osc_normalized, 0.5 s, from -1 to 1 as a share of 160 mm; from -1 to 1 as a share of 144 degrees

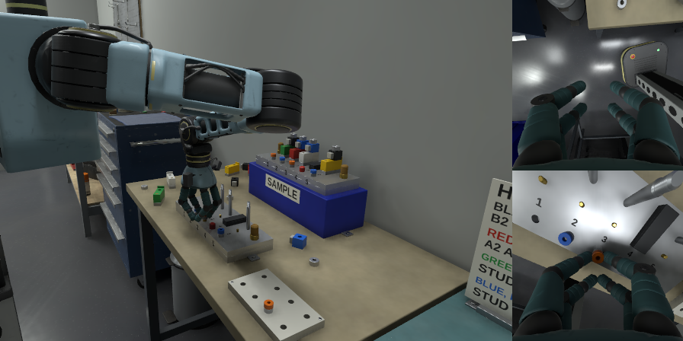R 358 -48 906, 1 -1 -100, 34 -94 1, 11, tips 19 -13 131, 19 14 131, -19 7 128, -19 -8 128. L 246 450 1030, 0 0 -100, -25 -97 0, 32, tips 19 24 131, 19 -24 131, -19 -24 131, -19 24 131. Base. Camera -93 -752 1288, 64 71 -30, 74 -67 2

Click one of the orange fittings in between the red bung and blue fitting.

[0.000, 0.001, -0.040, 0.000, 0.000, 0.000, 1.00, 0.001, 0.120, -0.069, 0.000, -0.177, -0.135, 0.000, -0.168, -0.117, 0.000, 0.171, -0.115, 0.000, 0.000, 0.000, 0.000, 0.000, 0.000, 0.43, 0.000, 0.000, 0.000, 0.000, 0.000, 0.000, 0.000, 0.000, 0.000, 0.000, 0.000, 0.000, 0.000, 0.000, 0.000]
